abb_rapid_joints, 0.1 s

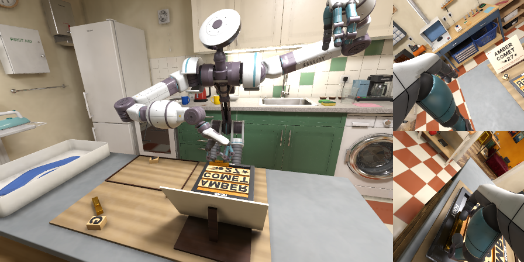R joints 92 39 -86 125 62 -53 -9, 519 69 864, 19 0 -98, -3 100 -1, 19, tips 25 30 134, 25 84 135, 8 56 78. L joints 41 105 18 118 101 -80 32, 535 450 1347, 0 0 -100, -100 0 0, 119, tips 21 14 152, 30 -130 154, 6 -130 154. Torso joints 449. Base. Camera 1287 231 1288, -90 -31 -32, -31 95 -5
T_ROB_R: MoveAbsJ [92.1,38.8,-86.4,124.7,62.3,-53.4,-8.5], vmax, fine, tool0;
T_ROB_R: g_MoveTo 19.1;
T_ROB_R: Set_thumb [24.6,30.5,134.3];
T_ROB_R: Set_index [25.3,84.2,135.4];
T_ROB_R: Set_middle [8.4,55.8,78.3];
T_ROB_L: MoveAbsJ [41.5,105.0,18.3,117.5,100.6,-80.3,31.7], vmax, fine, tool0;
T_ROB_L: g_MoveTo 119.0;
T_ROB_L: Set_thumb [21.4,13.5,151.9];
T_ROB_L: Set_index [29.9,-129.6,153.6];
T_ROB_L: Set_middle [5.7,-130.1,154.5];
Set_torso [449.2];
Set_base [0.0,0.0,0.0];

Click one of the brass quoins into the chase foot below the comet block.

T_ROB_R: MoveAbsJ [92.4,38.2,-86.2,121.9,68.8,-53.3,-11.1], vmax, fine, tool0;
T_ROB_R: g_MoveTo 3.6;
T_ROB_R: Set_thumb [26.0,54.6,124.0];
T_ROB_R: Set_index [29.5,61.0,123.9];
T_ROB_R: Set_middle [8.4,55.9,78.2];
